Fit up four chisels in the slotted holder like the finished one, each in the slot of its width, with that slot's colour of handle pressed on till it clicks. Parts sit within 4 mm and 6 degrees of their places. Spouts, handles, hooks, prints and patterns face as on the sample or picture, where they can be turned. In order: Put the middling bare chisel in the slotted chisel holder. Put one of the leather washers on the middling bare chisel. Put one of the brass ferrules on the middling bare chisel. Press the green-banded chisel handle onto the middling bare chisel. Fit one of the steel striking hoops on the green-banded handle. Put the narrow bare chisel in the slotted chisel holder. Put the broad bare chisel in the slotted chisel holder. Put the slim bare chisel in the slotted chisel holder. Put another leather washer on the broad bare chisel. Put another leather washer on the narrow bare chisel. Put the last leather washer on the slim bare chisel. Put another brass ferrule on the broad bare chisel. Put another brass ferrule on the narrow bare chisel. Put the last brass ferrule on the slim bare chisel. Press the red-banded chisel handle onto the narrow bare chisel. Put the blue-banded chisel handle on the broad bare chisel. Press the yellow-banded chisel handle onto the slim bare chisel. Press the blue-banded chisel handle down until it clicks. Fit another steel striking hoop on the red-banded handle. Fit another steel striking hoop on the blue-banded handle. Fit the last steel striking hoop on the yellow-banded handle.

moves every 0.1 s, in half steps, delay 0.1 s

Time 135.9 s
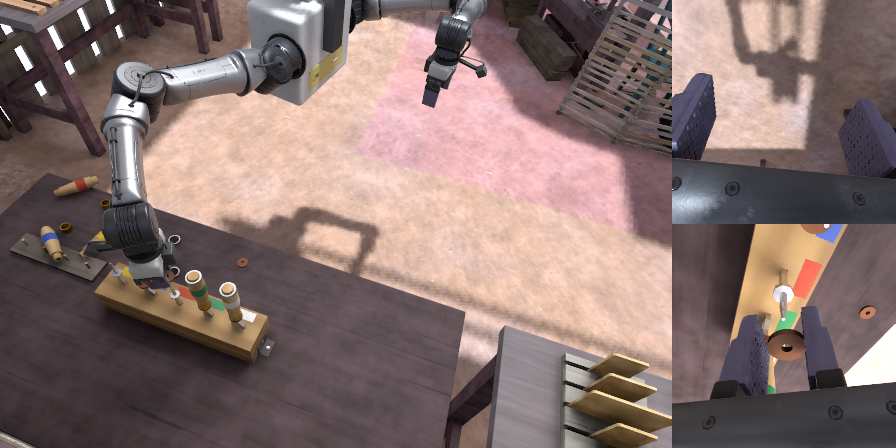C552 R419698362500600502481498598028e402640441 L581678509500600500450500413094e609642585

R502522498498500500500
hold
hold
hold
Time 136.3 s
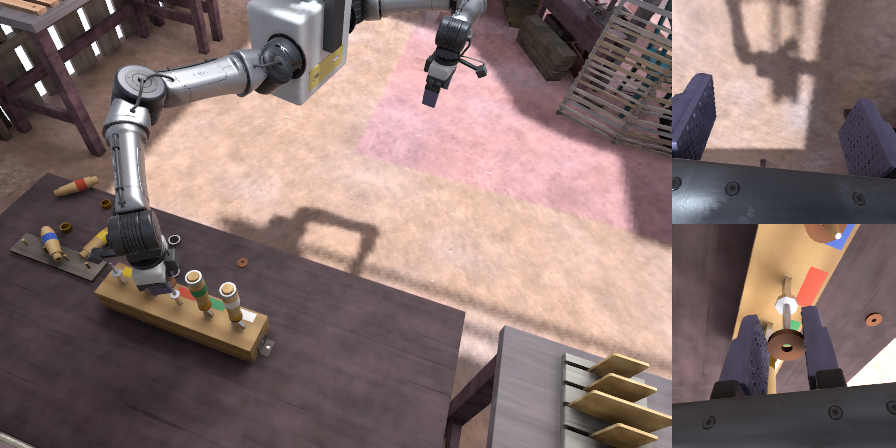C552 R419701362500600501481499598028e402641441 L581678509500600500450500413094e609642585

R500506500
R500510502
R500514502502500498500
R500514500
R500518498
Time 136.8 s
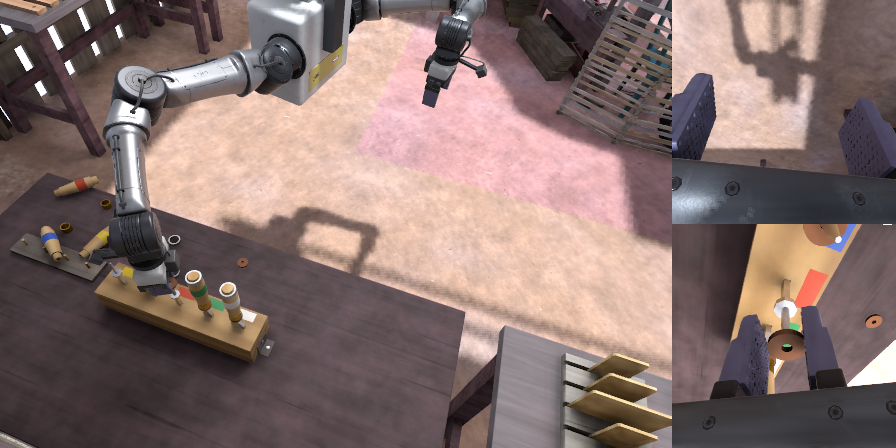C552 R419703363501600502481498598028e402642440 L581678509500600500450500413094e609642585

R500524500
R500532500
R500536500
R500534500
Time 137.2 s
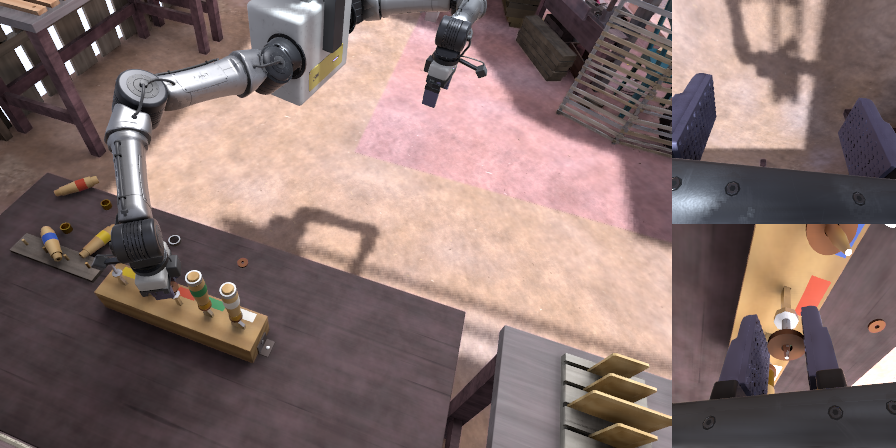C552 R419709362501600502481498598028e403644439 L581678509500600500450500413094e609642585

R500526500500500500516
R500514500
R500504500
hold
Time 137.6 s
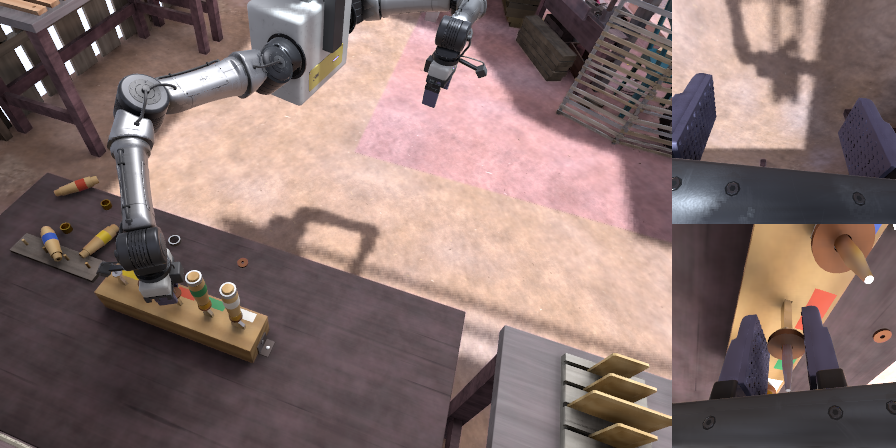C552 R419713362501600502481498598036e403645439 L581678509500600500450500413094e609642585

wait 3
R500500500
hold
hold
R490490498
R478478497
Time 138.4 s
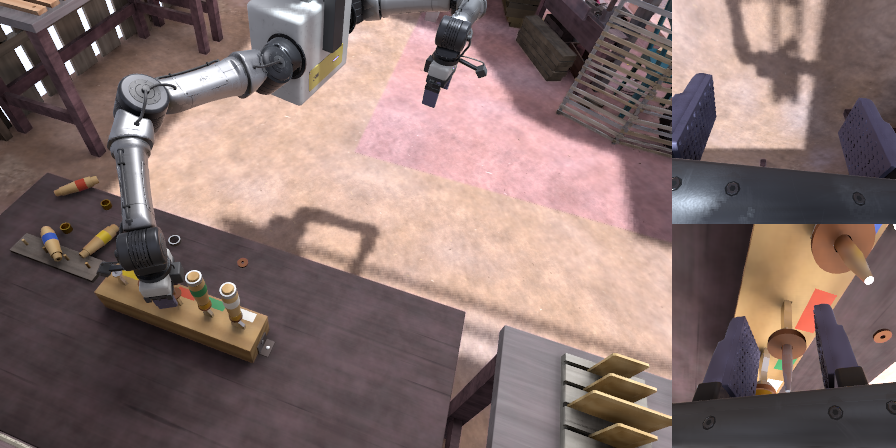C552 R419713362501600502481498598044e403645439 L581678509500600500450500413094e609642585

R468460497500498500500
R469448503498494500500
R492448525498486500500
R521456548500478502500
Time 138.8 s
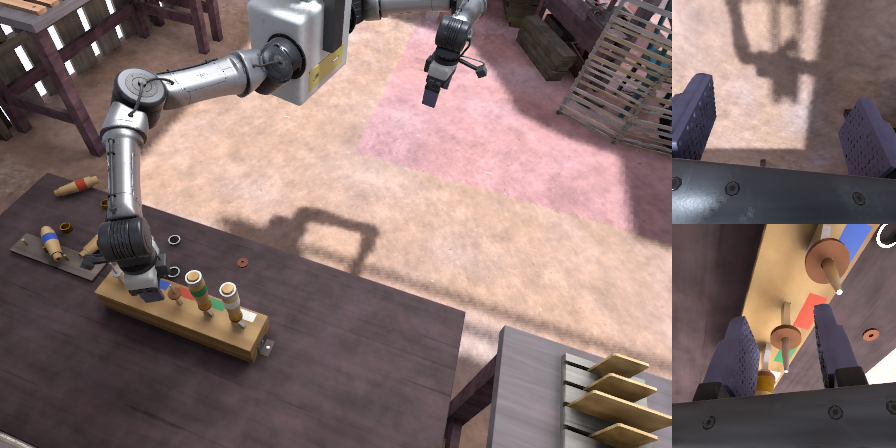C552 R414703364501600501477499597044e400641442 L581678509500600500450500413094e609642585

R548468566500470502500
R563478575500466500500
R569496580500464498500
R571516578500462498500e485476530
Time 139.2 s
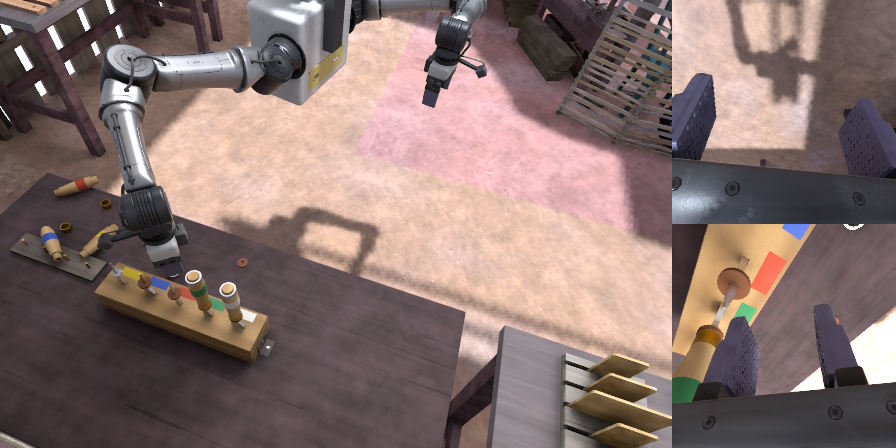C552 R425699378500600501455500589044e395634452 L581678509500600500450500413094e609642585

R569542576500462500500
R568566571500462500500
R566594567500464500500
R565612563500464498500
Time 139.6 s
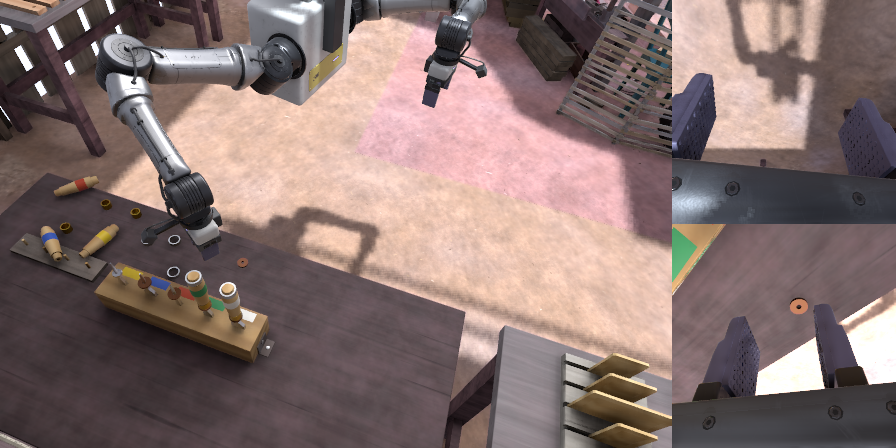C552 R439711393500600500433500575044e394633453 L581678509500600500450500413094e609642585

R560620558500466500500
R551612550500470500500
R537586536500478500500
R523554522500486498500
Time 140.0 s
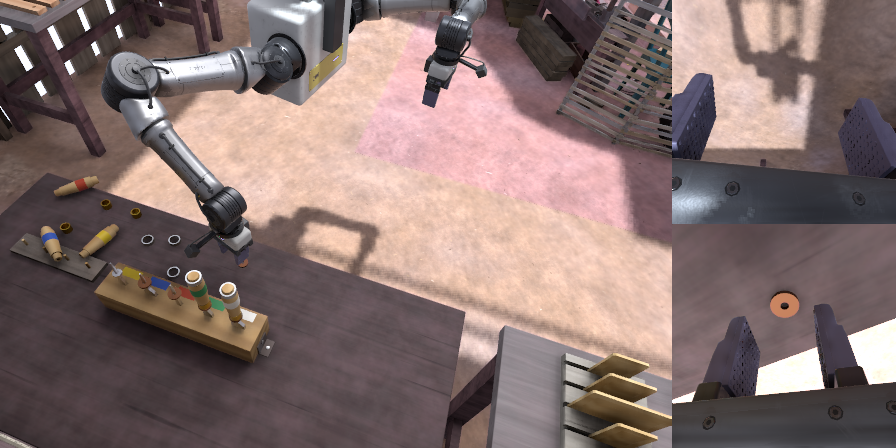C552 R450733403500600500419500559044e398639445 L581678509500600500450500413094e609642585

R511526510
R502508502500498500500
hold
hold
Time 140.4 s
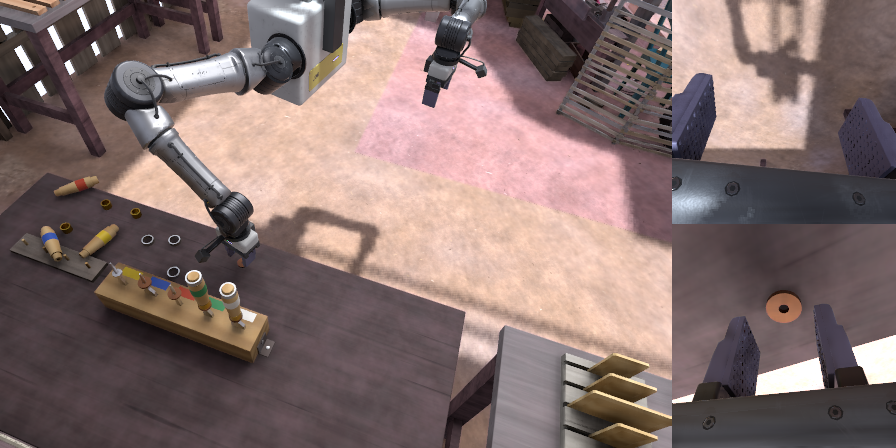C552 R451736404500600500417500556044e399641444 L581678509500600500450500413094e609642585

R500508500
R500518500
R500528500
R500530498
